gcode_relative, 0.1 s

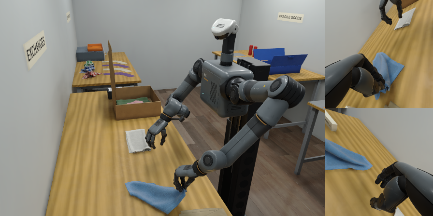R 432 66 145, 0 1 -100, 94 33 0, 36, tips 17 20 123, 26 73 125, 6 73 125, -15 73 121. L 387 366 116, 6 -5 -100, -75 66 -8, 0, tips 17 -39 123, 23 -47 124, 6 -52 125, -13 -47 121. Base. Camera 691 1153 860, -23 -88 -41, -97 25 1

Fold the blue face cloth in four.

T1 G91 G1 X1.2 Y14.7 Z-5.4 A0.1 B0.0 C0.6 S36.2
T2 G91 G1 X-0.6 Y2.9 Z4.1
